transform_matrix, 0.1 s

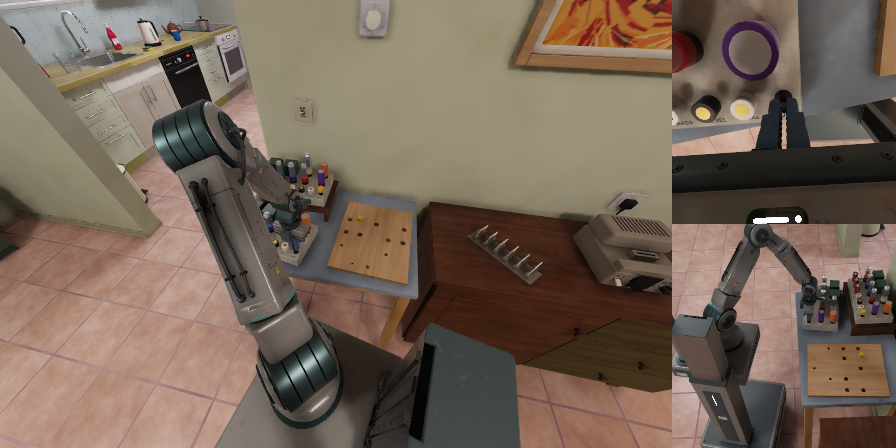R 304 -355 82, 0 0 -100, -100 -4 0, 5. Base. Head -67 47. Camera -45 77 773, 27 -63 -73, -92 -40 0
matrix: 0.044 -0.999 -0.002 0.304 -0.999 -0.044 0.001 -0.355 -0.001 0.002 -1.000 0.082; gripper: 0.005
base: 0.000 0.000 0.000
head: -1.161 0.820

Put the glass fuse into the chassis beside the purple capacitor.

matrix: 0.044 -0.999 -0.002 0.303 -0.999 -0.044 0.001 -0.355 -0.001 0.002 -1.000 0.080; gripper: 0.016
head: -1.160 0.820
